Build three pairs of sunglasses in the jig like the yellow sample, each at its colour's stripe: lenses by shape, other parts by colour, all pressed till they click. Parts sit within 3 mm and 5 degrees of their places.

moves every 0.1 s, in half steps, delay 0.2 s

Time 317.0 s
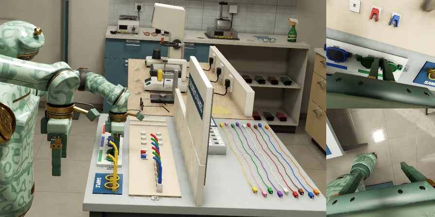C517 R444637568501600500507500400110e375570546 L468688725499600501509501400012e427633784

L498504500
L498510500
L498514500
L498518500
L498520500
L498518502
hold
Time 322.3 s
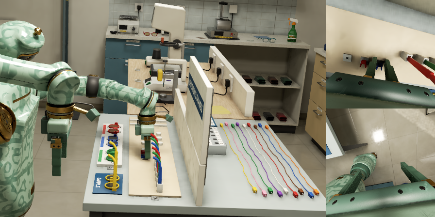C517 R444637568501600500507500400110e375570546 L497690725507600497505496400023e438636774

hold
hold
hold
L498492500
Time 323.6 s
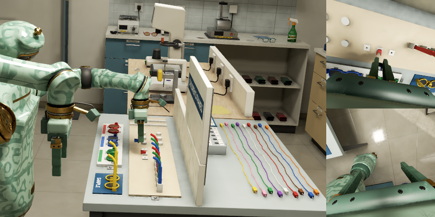C517 R444637569500600501507501400110e376570546 L489678737506600497505497400012e429629783

L440502582503500506500
L443504578
L455512562503500504500
L468518543503500504500
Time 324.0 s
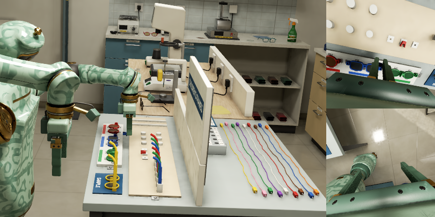C517 R444637569500600501507501400110e375570546 L475678756502600499506499400012e409628793

L485514523
hold
L498500500
hold
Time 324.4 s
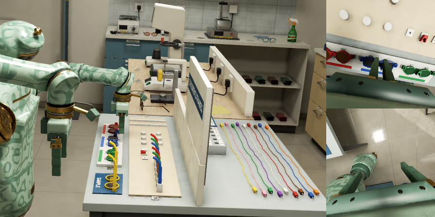C517 R444637569501600501507500400110e375570546 L469680764501600500506500400012e404629795

hold
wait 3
L492510499500498500500
L482520499
L477526498502496500500
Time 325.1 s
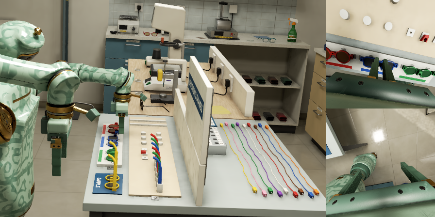C517 R444637569501600500507500400110e375570546 L469681764501600500506500400012e404629795

L481524497
L490518500
L498512502
L500510500
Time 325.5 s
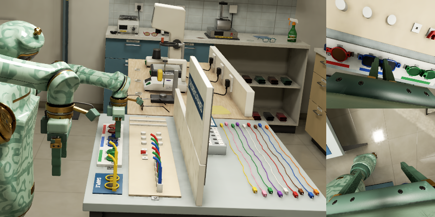C517 R444637569501600500507500400110e375570546 L465686763501600501508501400012e400629795

L500508500
L500504500
hold
hold
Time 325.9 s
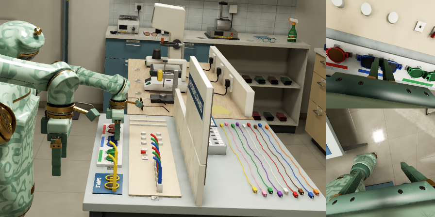C517 R444637569501600500507500400110e375570546 L465688763501600501508501400012e401630795

L500504500
L500510500
L498514500
L498518500
hold
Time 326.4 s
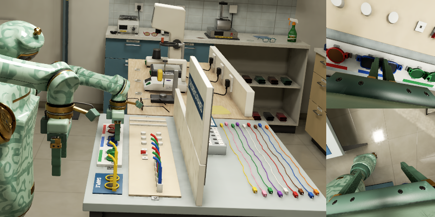C517 R444637568501600501507500400110e375570546 L465688763501600501508501400012e401630795

hold
hold
L498506502
L498496502
hold
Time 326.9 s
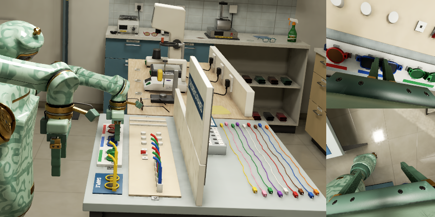C517 R444637568501600501507501400110e376570545 L465688763501600501508501400012e401630795

L500496500
L500496500502500500500
hold
hold
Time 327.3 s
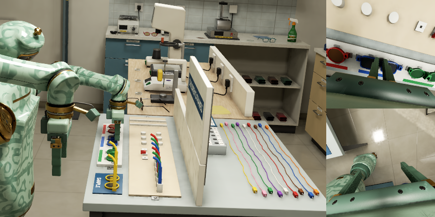C517 R444637568501600500507500400110e375570546 L465688764501600501508501400012e401630795

L498500500
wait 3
L500502500
L500502500500500500510
L500502500500500500508
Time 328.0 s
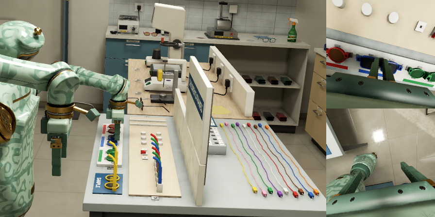C517 R444637568501600500507500400110e375570546 L465688764501600502508502400012e401630795

hold
hold
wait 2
L498486500
L501472496500500500503
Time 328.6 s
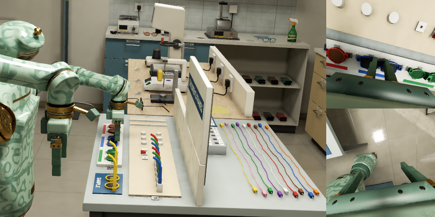C517 R444637569501600500507500400110e375570546 L465688764501600502508502400020e401630795

L519468481
L541474463500500498500
L559484448499502496500
L567494439499502496500
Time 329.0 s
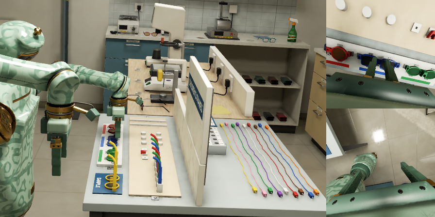C517 R444637569501600500507500400110e375570546 L468683761501600502508502400023e406629794

L573498434499502496500
L571498436499502496500
L569500436499502496500
L566504441497500494500
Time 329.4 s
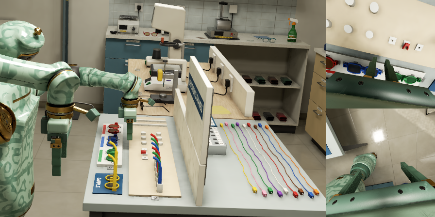C517 R444637569501600500507500400110e375570546 L480682750503600501507501400023e418631789

L553510451
L535514468499502496500
L518510483
L505504495500500498500
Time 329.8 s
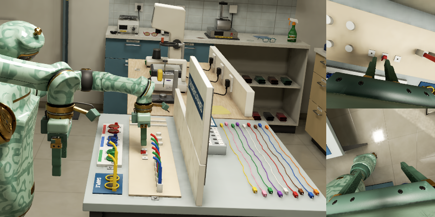C517 R444637568501600500507500400110e375570546 L494683738505600500507500400023e432632780

hold
hold
hold
hold
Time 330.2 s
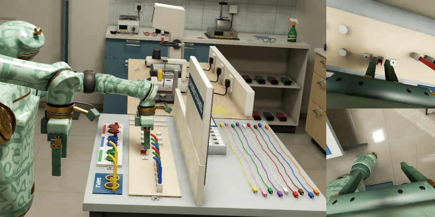C517 R444637569501600500507500400110e375570546 L496684736506600500506500400023e434633778

hold
L500510500500502500500
L502522498502504500500
L502524498
L502518500
L500512500
